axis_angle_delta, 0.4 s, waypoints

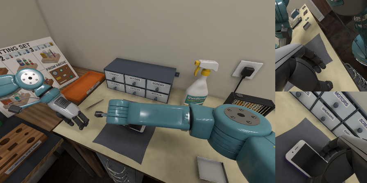R 473 134 19, -1 0 -100, 99 -13 -1, 56, tips 15 11 125, 21 82 126, 4 82 125. L 366 335 68, 0 0 -100, -1 100 0, 32, tips 15 -23 124, 21 -70 125, 4 -70 125. Base. Camera 179 23 479, 73 21 -66, 27 -96 0

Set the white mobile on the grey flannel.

right position: 0.0 0.0 -0.3; rotation: 0.78 -0.52 0.34 0.2; gripper: 5.7; thumb: 0.0 -0.1 0.0; index: 0.0 0.1 0.0; middle: 0.0 0.1 0.0
left position: 0.0 0.0 0.0; thumb: 0.0 -0.1 0.0; index: 0.0 0.0 0.0; middle: 0.0 0.0 0.0
base: 0.0 0.0 0.0
